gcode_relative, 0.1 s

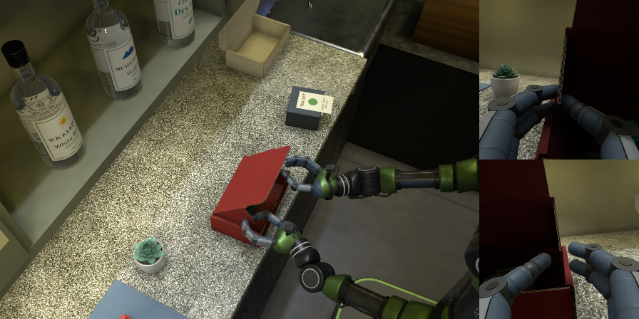R 528 -109 108, 100 -3 8, -2 -100 -2, 20, tips 0 -18 145, 12 19 146, -12 19 146. L 570 97 104, 100 3 9, 2 -100 3, 0, tips 0 6 142, 12 -7 143, -12 -8 145. Base. Camera 336 684 1287, 23 -53 -82, -92 -40 0

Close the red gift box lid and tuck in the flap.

T1 G91 G1 X-6.9 Y1.9 Z6.6 A-1.9 B1.8 C0.5 S30.3
T1 M100 (thumb) 0.0 -1.1 -0.2
